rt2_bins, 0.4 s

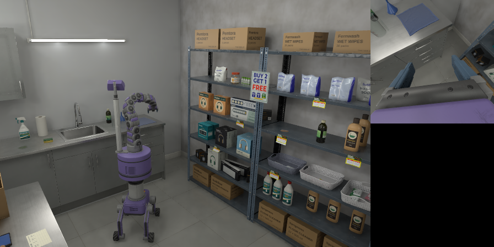R 551 -112 1210, 72 17 -68, 30 -95 8, 94. Base. Camera -2483 -660 2003, 95 5 -30, 5 -100 0

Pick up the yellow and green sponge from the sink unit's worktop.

0 128 129 128 128 128 128 0 148 225 179
